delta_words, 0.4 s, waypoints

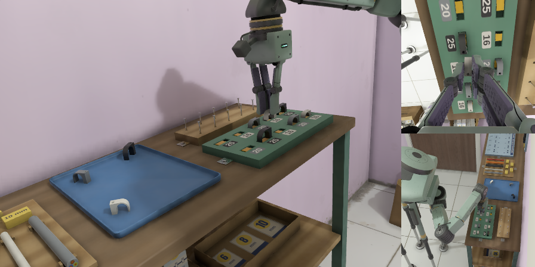R 123 187 654, -1 100 -1, -62 0 79, 12. Base. Camera 268, -4 33 94, 99 13 0

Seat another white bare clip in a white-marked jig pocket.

R right 21 down 24 away 11 ccw 6 close 4 B500500500
